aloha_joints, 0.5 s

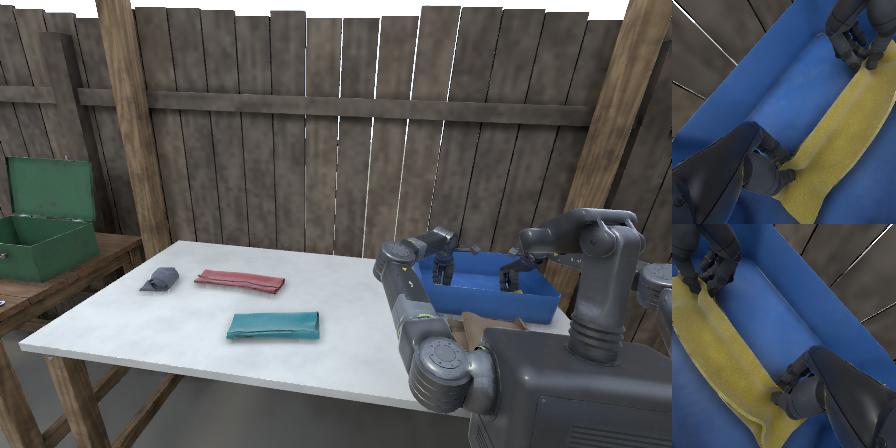R joints 116 25 -109 61 -75 58 -166, 689 -148 33, -21 0 -98, 91 36 -20, 1, tips 18 35 125, 21 53 126, 7 49 127, -12 47 122, -28 49 109. L joints 112 17 -102 57 97 -61 21, 689 68 33, -21 0 -98, -91 36 20, 3, tips 16 -35 125, 20 -54 126, 5 -52 126, -12 -47 122, -28 -49 109. Torso joints 144. Base. Camera -367 363 641, 93 12 -35, 14 -99 4
[1.959, 0.289, -1.779, 1.002, 1.699, -1.072, 0.373, 0.03, 0.016, -0.035, 0.125, 0.020, -0.054, 0.126, 0.005, -0.052, 0.126, -0.012, -0.047, 0.122, -0.028, -0.049, 0.109, 2.019, 0.441, -1.896, 1.058, -1.309, 1.021, -2.902, 0.01, 0.018, 0.035, 0.125, 0.021, 0.053, 0.126, 0.007, 0.049, 0.127, -0.012, 0.047, 0.122, -0.028, 0.049, 0.109, 0.144, 0.000, 0.000, 0.000]

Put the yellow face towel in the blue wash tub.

[1.949, 0.278, -1.773, 0.969, 1.697, -1.065, 0.354, 0.00, 0.019, -0.065, 0.111, 0.020, -0.033, 0.118, 0.005, -0.041, 0.121, -0.012, -0.047, 0.122, -0.028, -0.049, 0.109, 2.010, 0.430, -1.892, 1.031, -1.312, 1.014, -2.917, 0.00, 0.020, 0.073, 0.106, 0.019, 0.028, 0.115, 0.005, 0.037, 0.119, -0.012, 0.047, 0.122, -0.027, 0.050, 0.109, 0.144, 0.000, 0.000, 0.000]
